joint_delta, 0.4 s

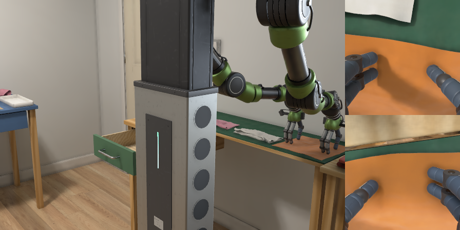R joints -14 35 48 -14 -46 -158, 719 -83 801, -1 0 -100, -100 4 1, 64, tips 0 -41 145, 12 40 147, -12 40 146. L joints -12 34 50 -12 -46 -161, 720 100 801, -1 0 -100, 100 2 -1, 63, tips 0 41 146, 12 -40 146, -12 -40 147. Torso joints 644. Base. Camera -820 -828 1337, 63 74 -24, 76 -64 0

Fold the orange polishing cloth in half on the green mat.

R500503485497511504501t500500500i500500499m500501500 L500503485498511503501t500500500i500499500m500499500 B500500500
